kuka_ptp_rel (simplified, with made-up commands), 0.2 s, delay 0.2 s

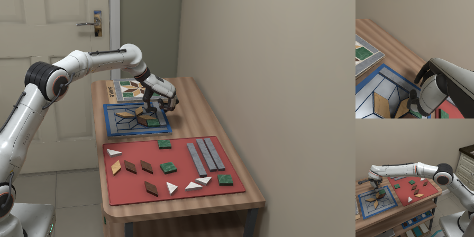R joints -61 40 63 -51 64 45, 514 634 44, 0 0 -100, 98 22 0, 11, tips 25 43 155, 24 90 157, 9 61 105, -14 57 93, -31 55 85. Torso joints 378. Base. Camera 520 -858 891, 4 86 -50, 100 -1 6

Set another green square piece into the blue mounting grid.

PTP_REL {A1 2.78, A2 -5.98, A3 9.18, A4 0.70, A5 -4.57, A6 1.40}
GRIP(10.7)
